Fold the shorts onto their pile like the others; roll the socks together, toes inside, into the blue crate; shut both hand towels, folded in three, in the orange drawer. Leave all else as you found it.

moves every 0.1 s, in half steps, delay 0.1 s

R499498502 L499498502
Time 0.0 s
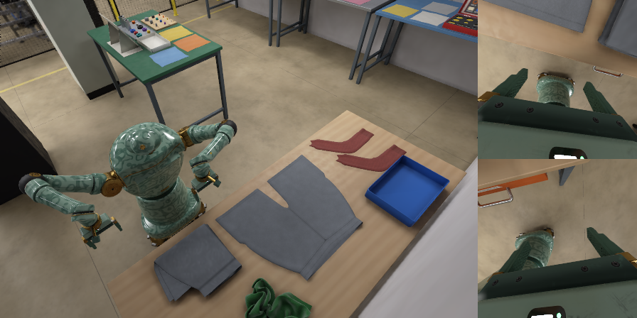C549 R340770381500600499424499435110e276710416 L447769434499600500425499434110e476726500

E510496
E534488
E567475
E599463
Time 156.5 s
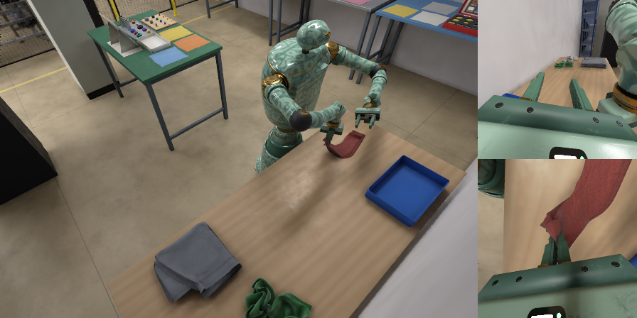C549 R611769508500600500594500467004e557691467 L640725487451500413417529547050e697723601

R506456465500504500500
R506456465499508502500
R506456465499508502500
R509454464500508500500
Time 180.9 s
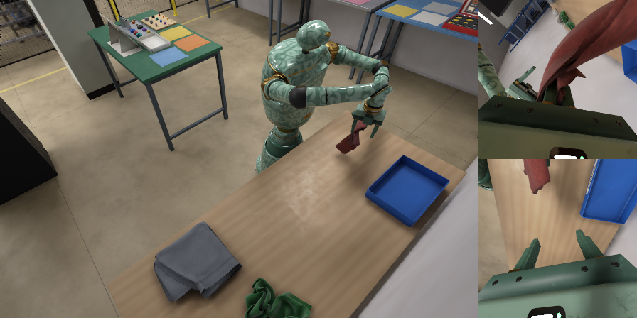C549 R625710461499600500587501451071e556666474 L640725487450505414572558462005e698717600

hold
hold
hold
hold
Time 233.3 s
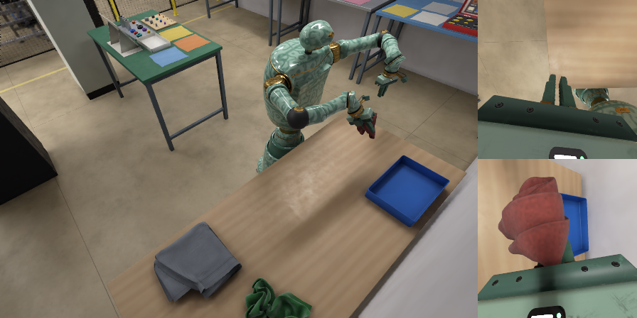C549 R652732485564574479556437446012e553684463 L693737561500600500409500459009e705690633

B524497499
B525497500
B525497500
B525497500
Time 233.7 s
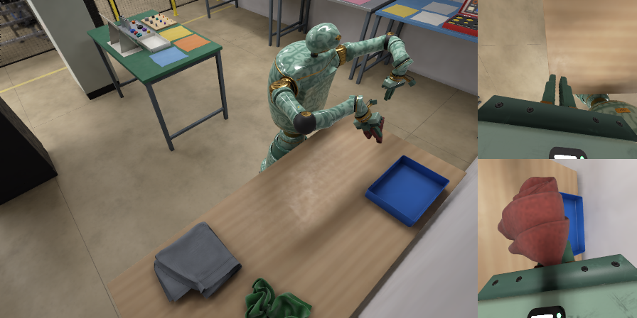C549 R658732476563574479556437446012e559684454 L698737553500600500409500459009e711690625

B524497499
B521498499
B519498499
B516498500
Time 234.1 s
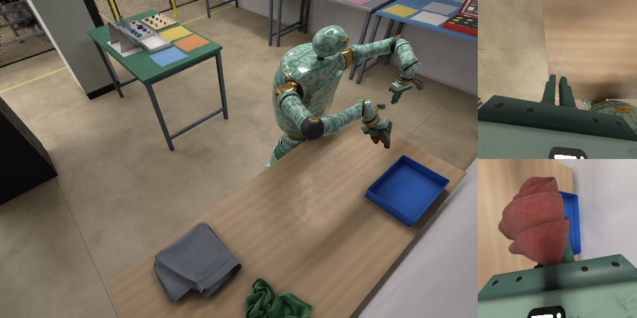C549 R663732468563574479556437446012e564684446 L704738544500600500409500459009e717690616

B513499500
B509499500
hold
hold
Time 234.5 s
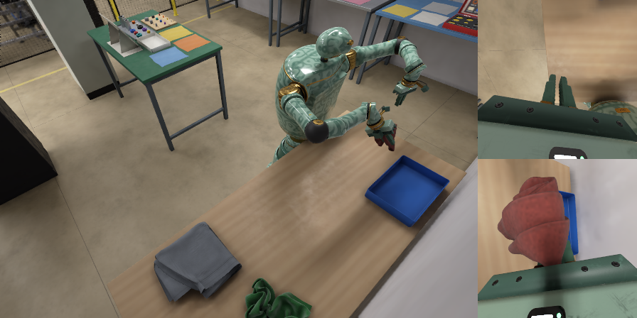C549 R666732463563574479556437446012e568684441 L707738540500600500409500459009e720690611

hold
hold
hold
hold
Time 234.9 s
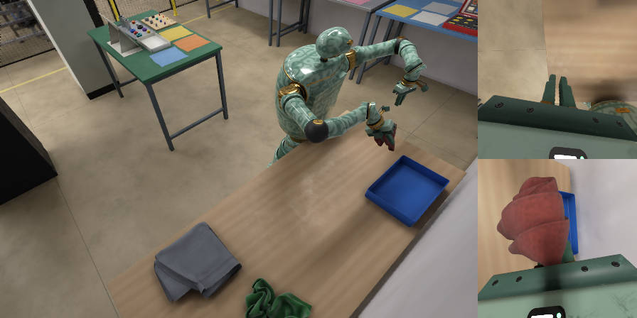C549 R666732464563574479556437446012e568684441 L707737540500600500409500459009e720690611

hold
hold
hold
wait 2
R499498502502504501500
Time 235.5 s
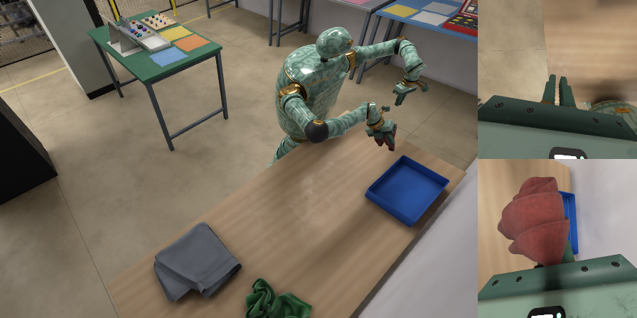C549 R666732464563574479556437446012e568684441 L707737540500600500409500459009e720690611

R498500499505510504500
R498502496506518505500
R498502496508522506500
R498502496511526508500
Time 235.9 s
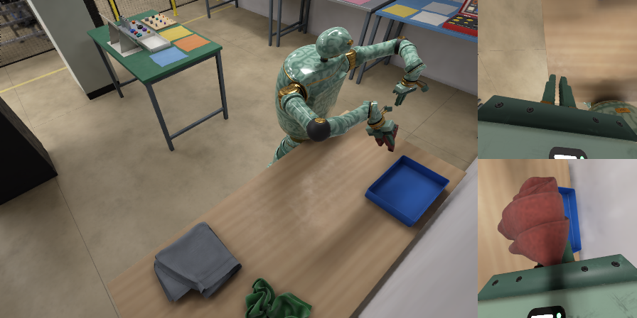C549 R666732463559577476552441439012e570682442 L707737540500600500409500459009e720690611

R498502496514532508500
R498504496516534509500
R496504495515532511500
R496506495513532509500
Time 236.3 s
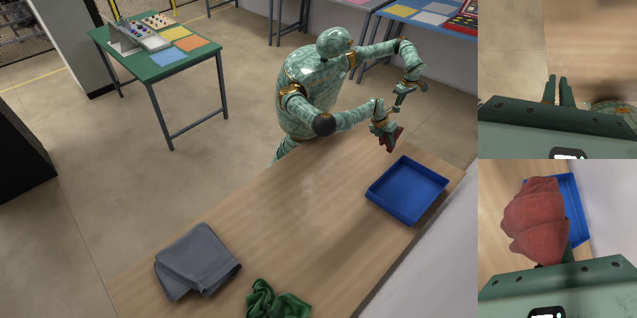C549 R665733462548583472540451422012e575679444 L707737540500600500409500459009e720690611

R496506495514532508500
R498506493516532509500
R499506494515532511500
R498506496513534509500
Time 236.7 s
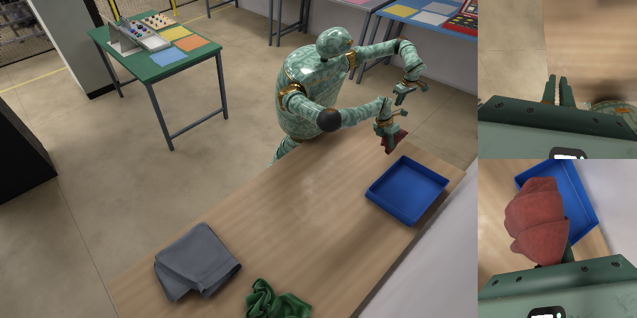C549 R665735461535589472524463410012e580676447 L707737540500600500409500459009e720690611

R498504496514534508500
R499506494516532502500
R500506493517530497500
R502508494518532496500
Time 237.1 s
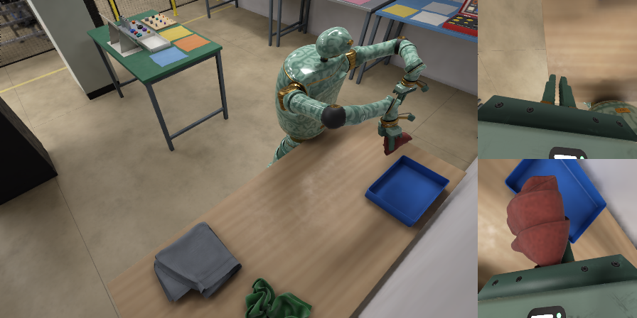C549 R665736460525594475502474404012e584673449 L707737540500600500409500459009e720690611

R502508494518532493500
R502508494518532493500
R501508491518532493500
R501510491518532493500
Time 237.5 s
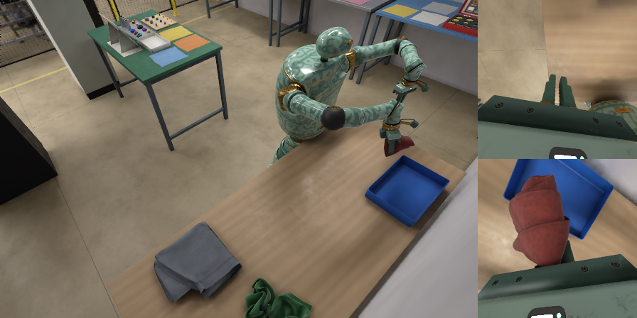C549 R666738458524595482479487403012e584675449 L707737540500600500409500459009e720690611

R504510491518532493500
R504510491518532493500
R503510490516530492500
R504510488515530493500
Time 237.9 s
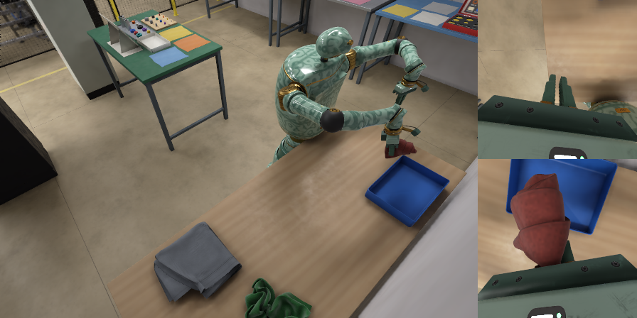C549 R667741456525596489456501410012e583677448 L707737540500600500409500459009e720690611

R507512488516532495500
R508512489518532493500
R508512489516532492500
R507512488514532491500
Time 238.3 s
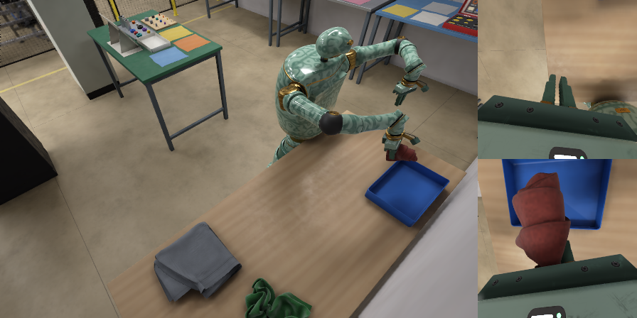C549 R668743453527596494437513424011e583679447 L707737540500600500409500459009e720690611

R509514484513532489500
R513514482509532487500
R514514481506532485500
R515516479505532484500e491506496
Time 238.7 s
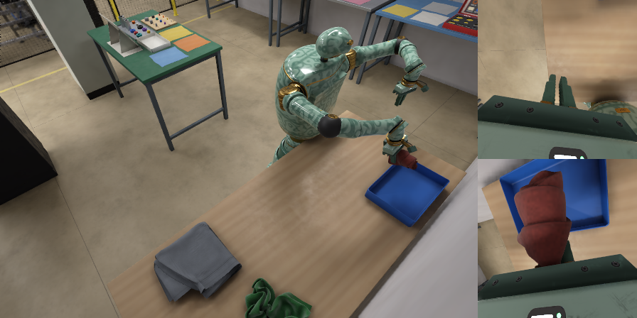C549 R671747449534594495422525442011e582682446 L707737540500600500409500459009e720690611

R517518477503532482500e497506498
R519518474503532482500e501508498
R519520474505532484500
R520520473505532484500
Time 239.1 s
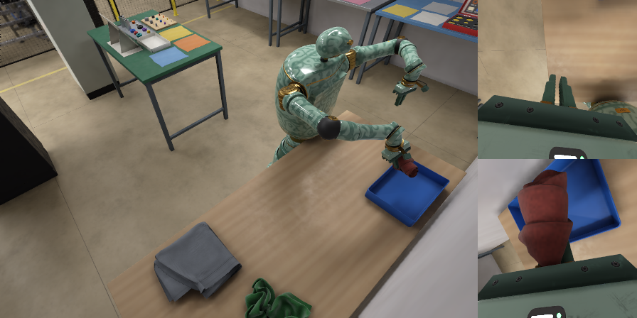C549 R674751444543590489414536463011e581684445 L707737540500600500409500459009e720690611

R522520469505532484500
R522522469505532484500
R522522469505532484500
R521520471503530485500
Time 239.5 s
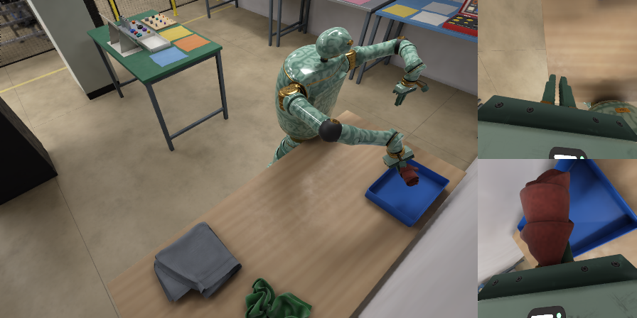C549 R679756437549585481413547486010e583688445 L707737540500600500409500459009e720690611

R518518476504526488500
R513512482503520490500
R509508487501514491500
R505504494
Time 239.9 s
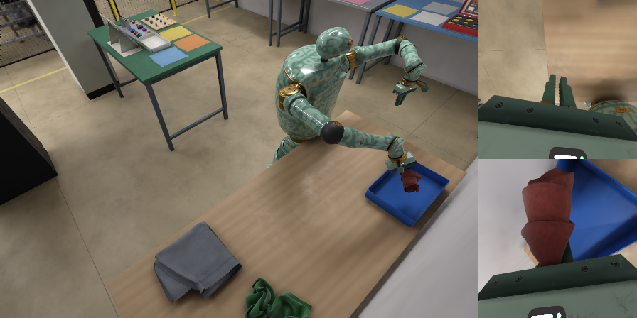C549 R683760432552582475416554502010e586691446 L707737540500600500409500459009e720690611

R501500498
hold
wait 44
R503504500
R506510499
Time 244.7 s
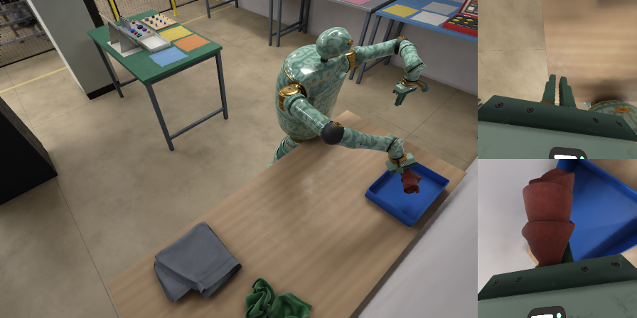C549 R684760432553581474417555503010e586692446 L707737540500600500409500459009e720690611

R510518500501500498500
R513524499504500498500
R514528501
R514532501502500497500
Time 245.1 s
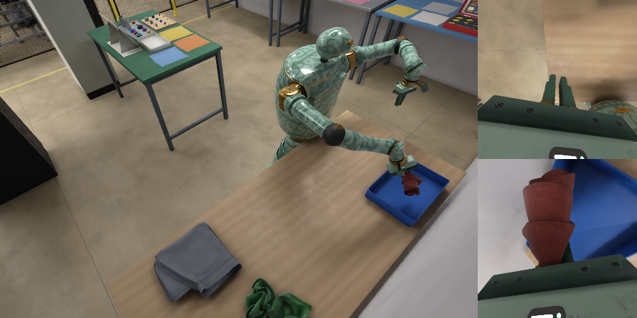C549 R686765431553581475417556504010e588695447 L707737540500600500409500459009e720690611

R514532501502500497500e516520509
R510532500504500498500
R507530500504500498500
R503532500504500498500
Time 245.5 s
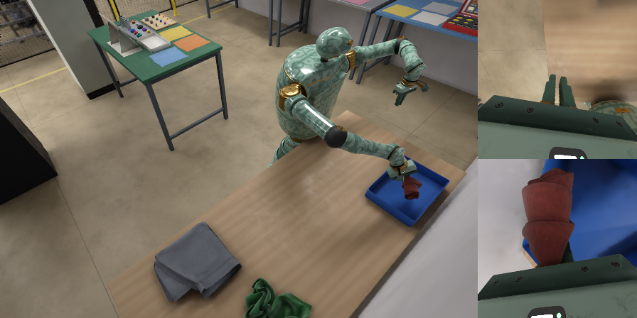C549 R689772432554581478418557505010e592700449 L707737540500600500409500459009e720690611

R500530500504500498500
R499530502504500498500
R499530502504502498500
R500528500
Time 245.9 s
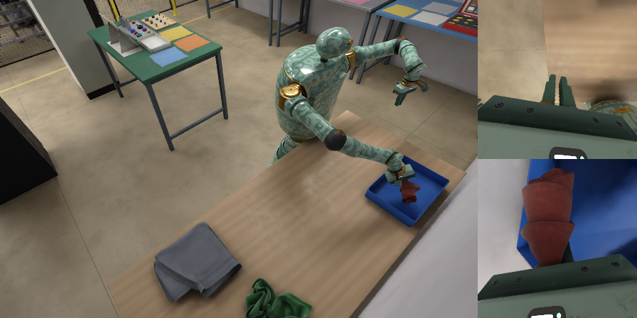C549 R689779432555581480418557507010e593706450 L707737540500600500409500459009e720690611

R502524501504500498500
R502520501504500498500
R508516503504500498500
R516512505504500495500
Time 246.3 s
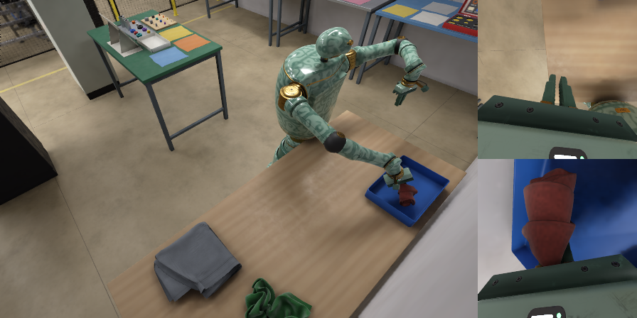C549 R689785432556581482419558509010e593710451 L707737540500600500409500459009e720690611

R524510508504500495500
R527508510504500495500
R526506509
R521506508501500498500
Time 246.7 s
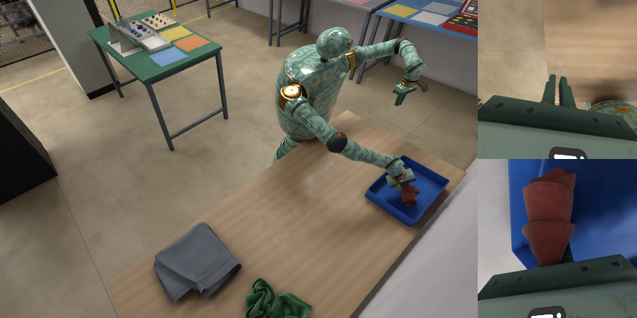C549 R695787433558580484421560510010e597714454 L707737540500600500409500459009e720690611

R521504505
R519504504
R518504506
R515502503
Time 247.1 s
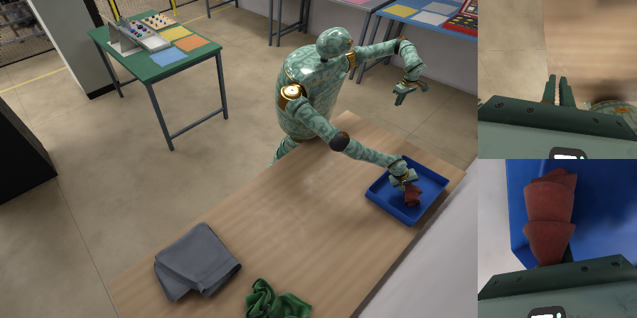C549 R699789434558580485421560510010e601717458 L707737540500600500409500459009e720690611

R509502504
R505500504
hold
R500500500
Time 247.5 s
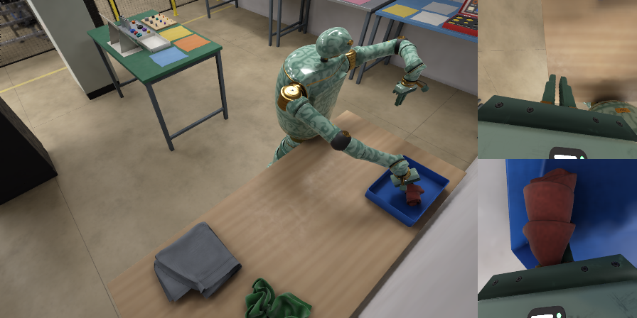C549 R701789435558580485421560510010e604719461 L707737540500600500409500459009e720690611

hold
R500498500
hold
hold
hold
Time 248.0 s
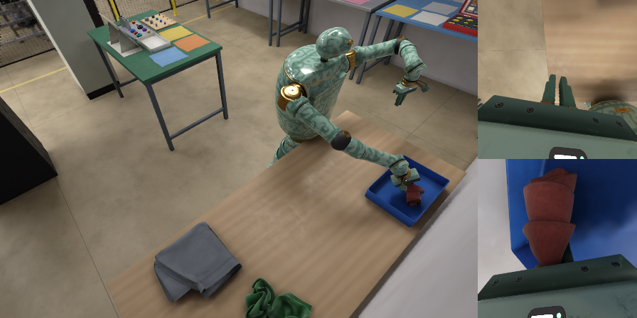C549 R701789435558580485421560510010e604719461 L707737540500600500409500459009e720690611

R500498500
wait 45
R500498500
R503500500
R504502501
R506502502
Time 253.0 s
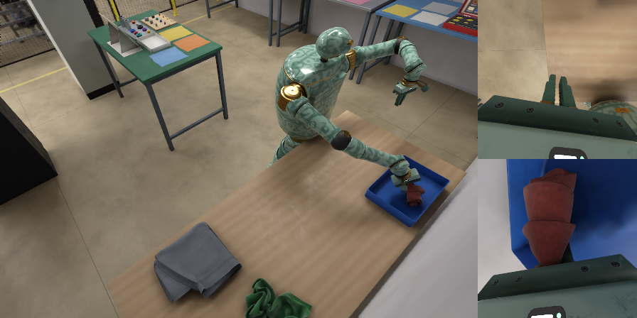C549 R702789435558580485421560510010e605719462 L707737540500600500409500459009e720690611

R509500501
R510502500
R507502500
R507502500
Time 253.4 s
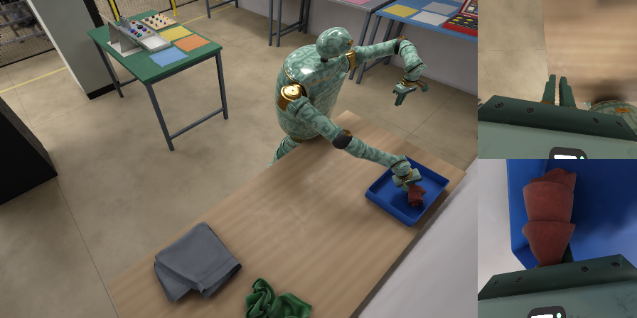C549 R703790435558580485421560510010e607720464 L707737540500600500409500459009e720690611

R506500499
R504500501
hold
R500500500
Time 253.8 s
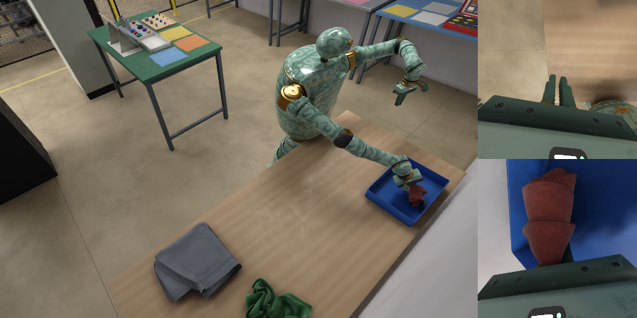C549 R705790435558580485421560510010e609721467 L707737540500600500409500459009e720690611

hold
hold
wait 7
R501496498501500498510
R502496497501500498508
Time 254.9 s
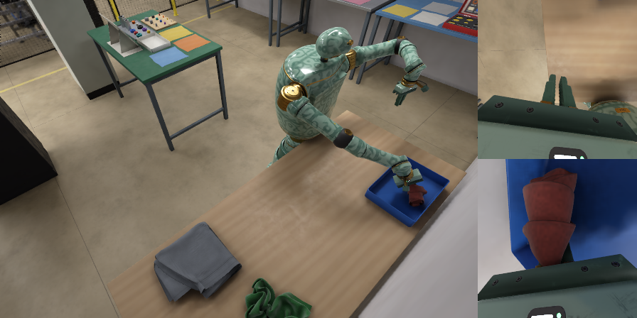C549 R705791435558580484421560510010e609722467 L707737540500600500409500459009e720690611

R505494496
R507494498500500500507
R508492499
R507492498498500499510
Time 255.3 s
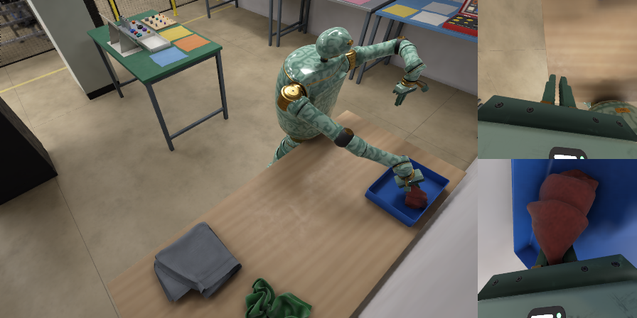C549 R706790434559580485421560511027e611722469 L707737540500600500409500459009e720690611

R507492500
R506492502500500500509
R506494505
R506494505
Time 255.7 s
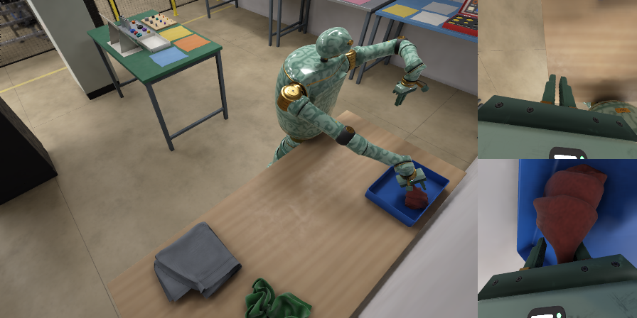C549 R707788434559579485421561511046e613722472 L707737540500600500409500459009e720690611

R506496509
R505496514
R506498519
R505498524
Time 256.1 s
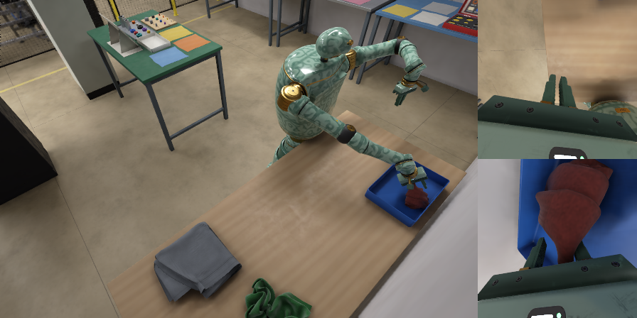C549 R709788435559579485421560511046e614721473 L707737540500600500409500459009e720690611

R504498528
R502498528
R502498528
R501496523e497484490
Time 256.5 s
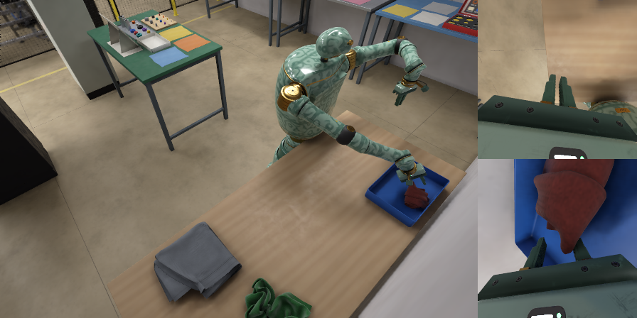C549 R710787441559579485421560511046e612720470 L707737540500600500409500459009e720690611

R500492517
R498484513
R496474512
R497462508499500502500
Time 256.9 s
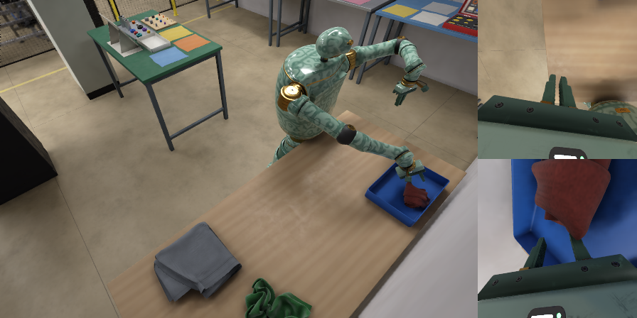C549 R710786445559579485421561511046e612717468 L707737540500600500409500459009e720690611

R494456508500498503500
R489454509501494506500
R475446507501486508500
R460438508503478512500
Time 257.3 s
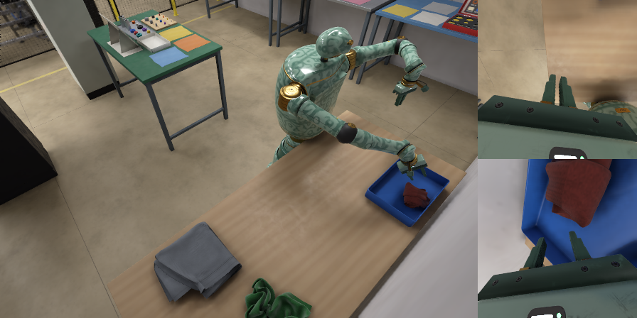C549 R709777447558581486420559509046e609710463 L707737540500600500409500459009e720690611

R440430504505476516500
R427426498504476518500e445442453
R416426496504474518500
R411430497504474518500
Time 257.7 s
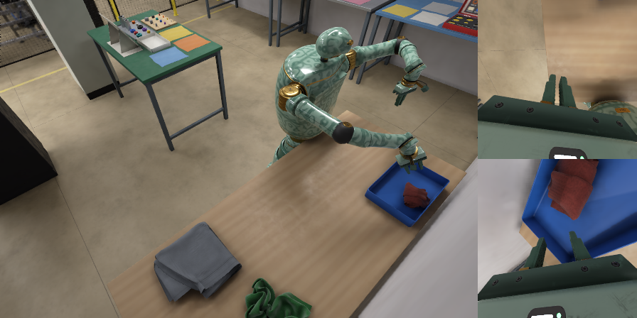C549 R698762448551586496414550496046e599699454 L707737540500600500409500459009e720690611

R411440497504474518500
R414452496504474518503
R418462494499476519500
R419470493493478517500
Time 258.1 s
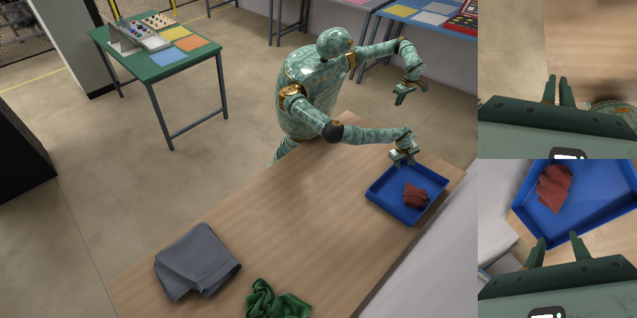C549 R679749447540592507410540480049e586690446 L707737540500600500409500459009e720690611

R420474491489480515500
R418476490489480515504
R417478489489480515500
R414478489488480516500
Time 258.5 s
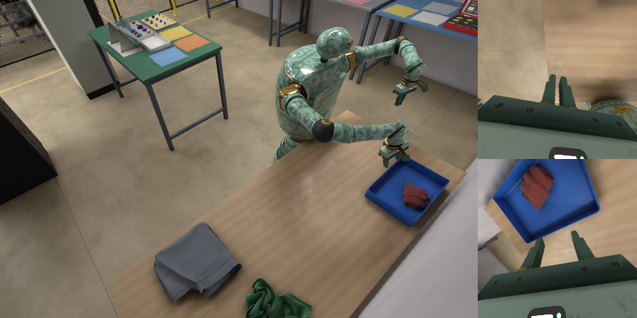C549 R662743445529596505411529464053e574685443 L707737540500600500409500459009e720690611

R414480489488478516500
R414482489491478516505
R413486486491480516500
R412490485489480515500e440484501
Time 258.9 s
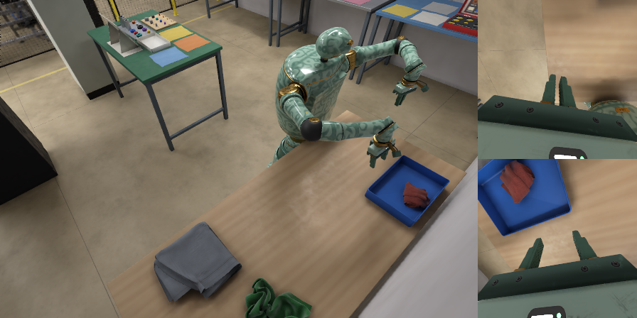C549 R644739443518598500416516449058e562681441 L707737540500600500409500459009e720690611

R418492487489482515500
R428494490491484513500
R444498491493488510500
R462500494497492508503
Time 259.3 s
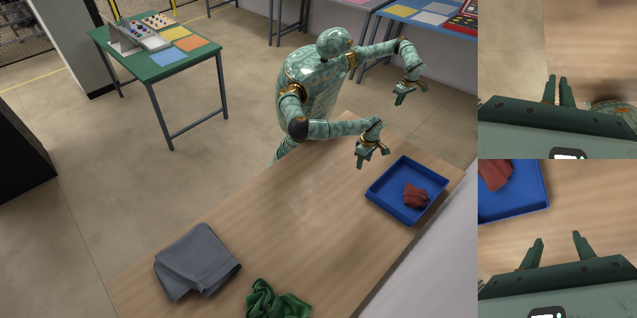C549 R626737440510599494422504437058e549678441 L707737540500600500409500459009e720690611

R481500496499496504500
R494498498499498502500
hold
hold
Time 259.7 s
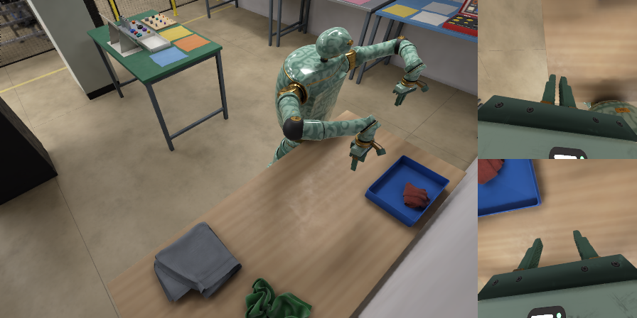C549 R621737439507599492425500434061e546678441 L707737540500600500409500459009e720690611

hold
hold
B500499500
B500496500
B500491500
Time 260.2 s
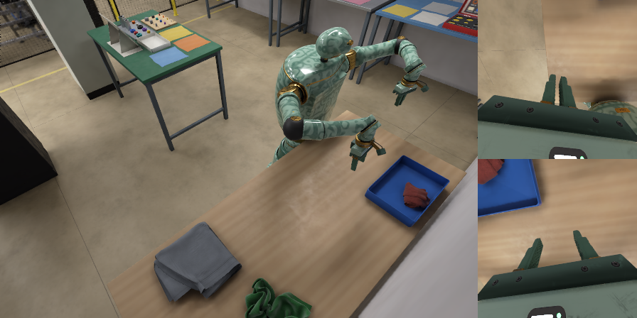C549 R621737439507599492425500434061e546678441 L707737540500600500409500459009e720690611

B499487500
B499482500
B499478500
B499473500
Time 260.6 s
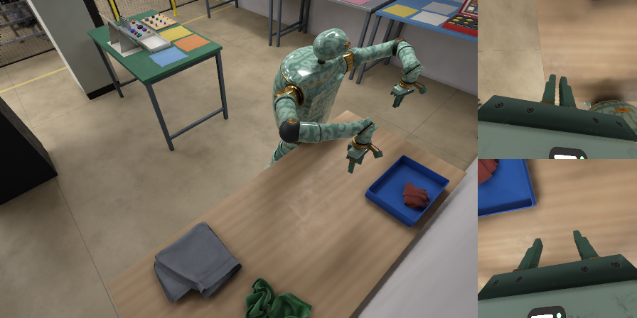C549 R616737435507599492425500434061e542678438 L702737536500600500409500459009e716690608

B499469499
B499466499
B498462500
B498458500
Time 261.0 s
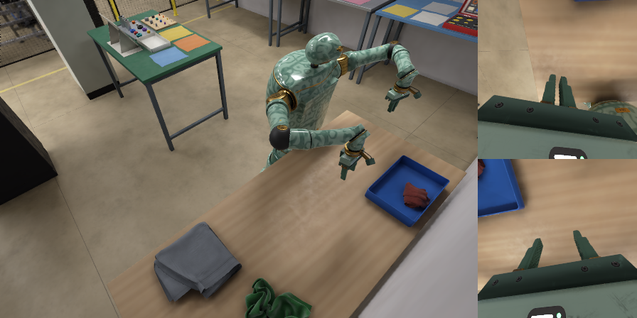C549 R605737426507599492425500434061e531678430 L691737527500600500409500459009e706690599

B498454499
B498452499
B498449500
B498446500
